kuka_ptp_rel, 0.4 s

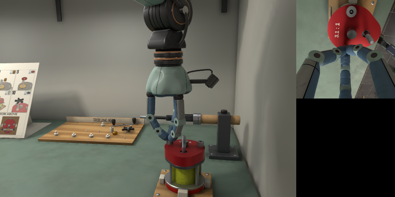R joints 20 24 104 4 43 163, 439 -168 125, 0 0 -100, -99 11 0, 0, tips 0 -7 146, 8 4 146, -7 4 146. Torso joints 247. Base. Camera -31 -373 309, 86 47 -20, 47 -88 -3

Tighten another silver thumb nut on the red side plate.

PTP_REL {A1 0.07, A2 0.09, A3 -0.01, A4 0.25, A5 0.10, A6 -44.48}
GRIP(14.1)
SET_thumb({thumb_x 0.0, thumb_y -10.8, thumb_z 3.9})
SET_index({index_x 12.7, index_y 7.7, index_z 5.6})
SET_middle({middle_x -12.5, middle_y 7.3, middle_z 5.2})
